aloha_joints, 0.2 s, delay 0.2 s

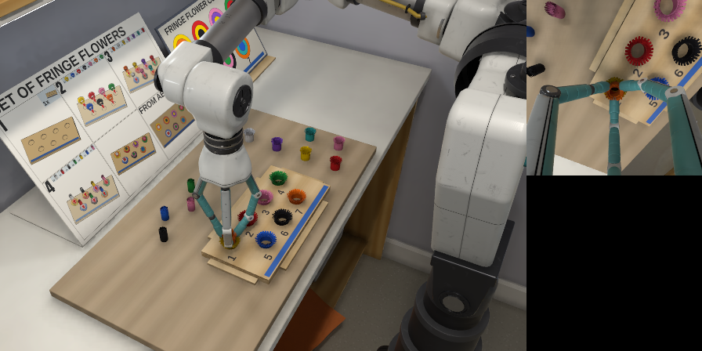R joints 100 11 -102 103 -86 78 88, 386 103 58, 0 0 -100, -100 -5 0, 16, tips 0 -14 199, 13 7 199, -13 8 199. Torso joints 312. Base. Camera 10 626 756, 38 -65 -66, -86 -51 0
[1.754, 0.191, -1.774, 1.797, -1.501, 1.368, 1.537, 0.09, 0.000, -0.014, 0.199, 0.013, 0.007, 0.199, -0.013, 0.008, 0.199, 0.312, 0.000, 0.000, 0.000]

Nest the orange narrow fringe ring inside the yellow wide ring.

[1.754, 0.192, -1.774, 1.796, -1.500, 1.368, 1.535, 0.11, 0.000, -0.015, 0.199, 0.013, 0.007, 0.200, -0.014, 0.008, 0.200, 0.312, 0.000, 0.000, 0.000]
